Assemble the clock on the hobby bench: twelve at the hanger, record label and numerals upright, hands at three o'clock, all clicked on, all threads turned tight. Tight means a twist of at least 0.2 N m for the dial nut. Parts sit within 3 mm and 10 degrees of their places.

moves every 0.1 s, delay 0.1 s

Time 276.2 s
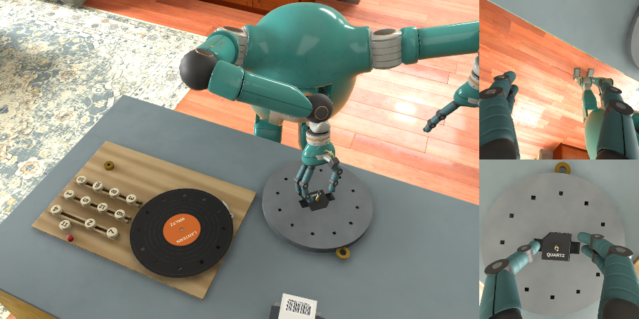C549 R556729417509594466410493458053t500465645i512533646m488539647e479656449 L646702448500600500400500501126t500575645i512426647m488426647e687667505

R502488500522500506500t500491501i500508500m500503500
R501494500514500504500i500504500
R500498500506500502500
hold
hold
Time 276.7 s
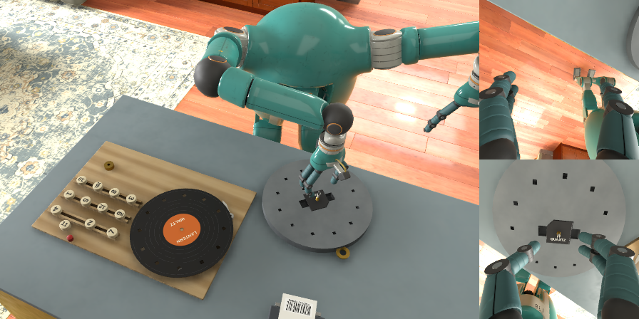C549 R556723418500600500410500456060t500461645i512538646m488539646e487659446 L646702448500600500400500501126t500575645i512426647m488426647e687667506

hold
B500498495
B498493482
B496486464
B494479449
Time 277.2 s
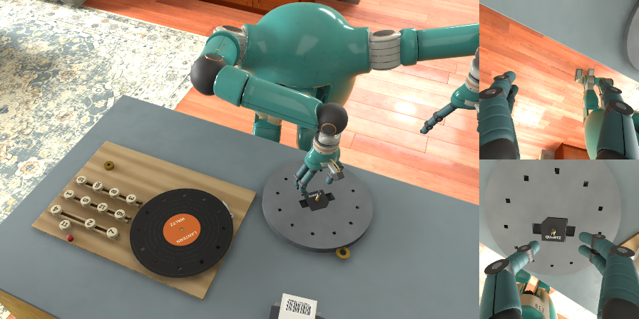C549 R550723418500600500409499459060t500461645i512538646m488539646e484659448 L642702445500600500400500504126t500575645i512426647m488426647e685667503

B493475440
B493475439
B494478445
B495484459
B497491477
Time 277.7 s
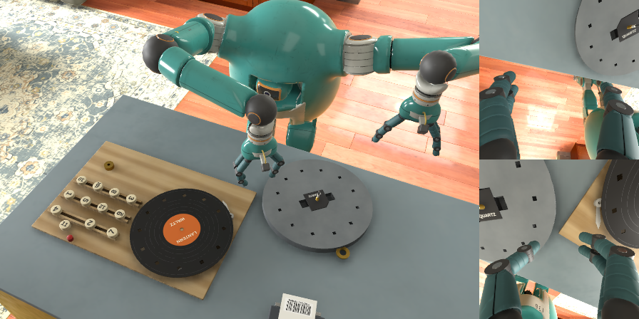C549 R510723427500600499402500480060t500461645i512538646m488539646e450659472 L604702433500600500404500526126t500575645i512426647m488426647e659667478

hold
hold
hold
hold
hold
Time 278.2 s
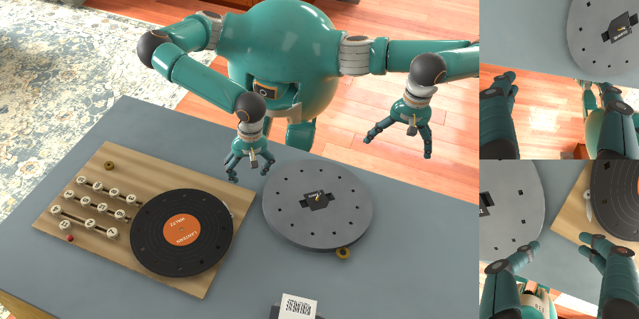C549 R508723428500600499402500481060t500461645i512538646m488539646e449659473 L603702432500600500404500527126t500575645i512426647m488426647e658667477

hold
hold
R498494499501505500500t500496500i500504500m500504500 L496506498501496500500
R493487498501512500500t500487500i500513500m500512500 L489514496501490500500
R482485495502522500500t500480500i500520500m500520500 L475523491502482500500
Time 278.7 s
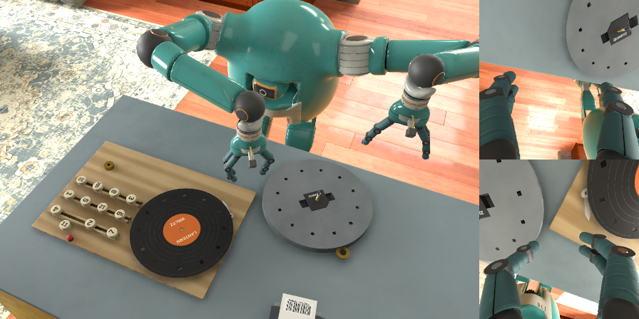C549 R508722428500600500401500486064t500459645i512540646m488541646e449658473 L602704432500600501403500523126t500575645i512426647m488426647e658666477

R472488493503530500500t500477500i500524500m500525500 L460527486503475500500
R462493491503533499500t500475500i500524500m500520501 L446520481503472500500
R457498489503534499500t500483500m500514500 L438509478503472501500
R455500489503534498500t500491499m500508499 L435502477503472502500e454490456
R456501490503534498500e482500510 L436500478503472502500e451490461
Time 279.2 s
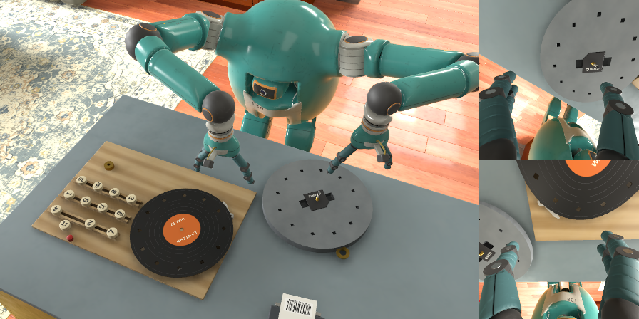C549 R490717423503600505409501542126t500426646i512573647m488571647e442657477 L576713423498600506403500477126t500575645i512426647m488426647e644664458

R456500490503533498500 L436499478502472502500e449492466
R456499489502533498500 L436500478502472502500e448496470
R456501489502534498500m500501500 L436500478502472502500e446496475
R456500490501534498500t500501500 L436500478502472503500e446497480
R456500490501533497500 L437500478501472503500
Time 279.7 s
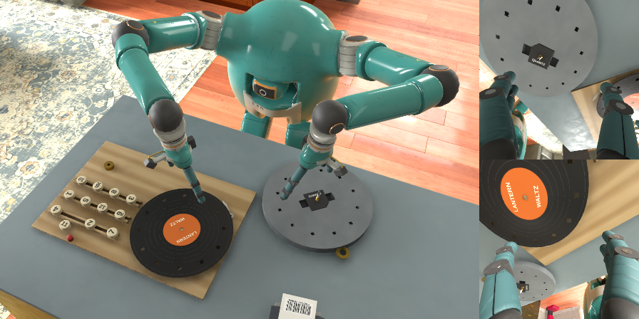C549 R466717417511599505452501588126t500424645i512574647m488574646e432658483 L541713411492599509427500432126t500575645i512426647m488426647e616660440

R456501490501533497500 L437503478501471503500
R456504490500534497500 L437510478501471503500
R457507491499534497500 L439518479501472504500
R463516492499533497500 L448527482500473504500
R472524493499531497500 L460533486500474503500
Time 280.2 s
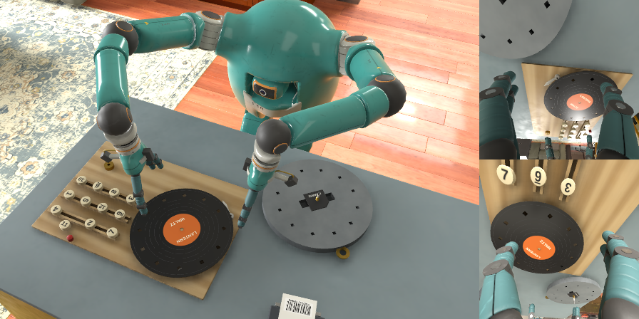C549 R443719412518598496513501599126t500425645i512574647m488574646e424661488 L508718399483598505471500404126t500575645i512426647m488426647e585663434

R483528496499522498500 L476532491500481503500
R493526499500512499500 L490528496500490502500
R498518500500505500500 L498518498
R500509500 L500510499
hold
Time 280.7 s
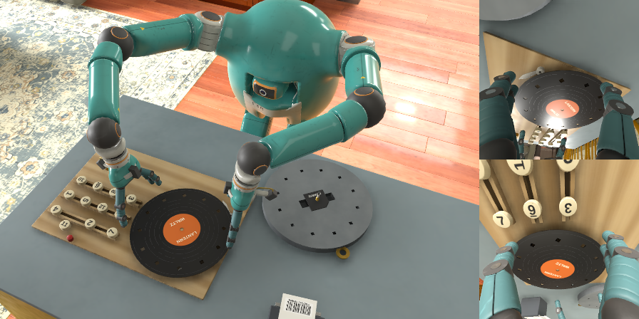C549 R437731410519598490541501591126t500425645i512574647m488574646e419666490 L499732396480598501495499400126t500575645i512426647m488426647e575670433

R501501500 L500501501499500500500
L501500500
hold
R500500500
hold
R499501500 L500501500
R498504500 L500504498
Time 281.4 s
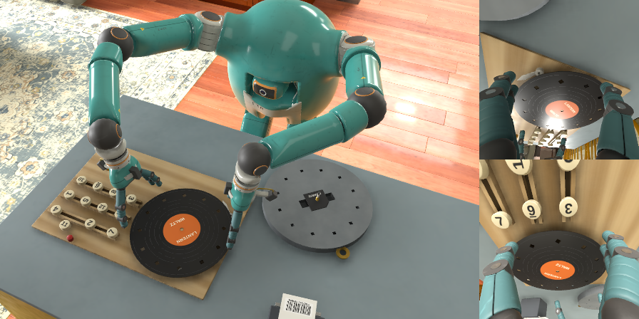C549 R437732410519598490541501591126t500425645i512574647m488574646e419667490 L499733396480598500495498400126t500575645i512426647m488426647e575670432

R498508500 L500509497501499500500
R499511500 L500514498
R500513500e501502497 L500516499
R500514500 L500517500
R500512500 L500515500
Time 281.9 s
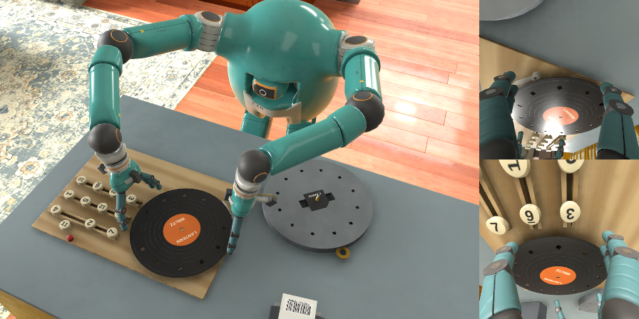C549 R436737410519598490541501591126t500425645i512574647m488574646e419668489 L499738395480598500496499400126t500575645i512426647m488426647e575673432

R500510501 L500512500
R500506500 L500506500
hold
hold
hold
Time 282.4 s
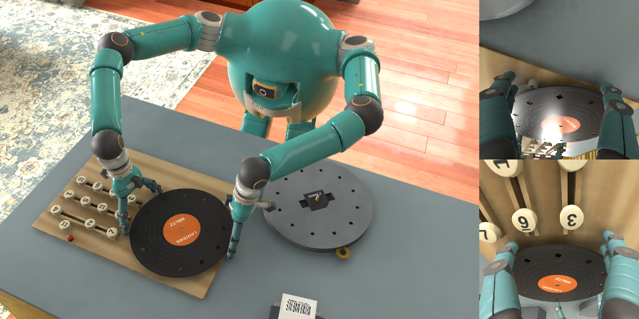C549 R436741410519598490541501591126t500425645i512574647m488574646e419670489 L499743395480598500495499400126t500575645i512426647m488426647e575676431

R501500499 L498500500
R503500498 L495500501
R504500498 L494500502
R504500498 L496499501
L497499501
R504499499t500500501 L497499501
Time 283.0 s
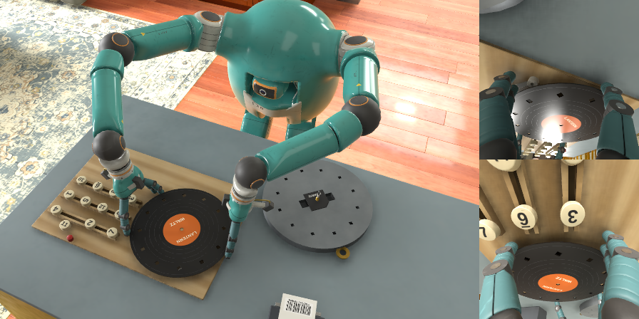C549 R437741410519598490541501591126t500425645i512574647m488574646e420670488 L498743395480598500496499400126t500576645i512426647m488426647e573676432

R503497499 L497497501
R503495499 L497495501t500498501
R503493499 L497494501
R503493500 L498494501t500497501
R503495500t500502501 L498495502
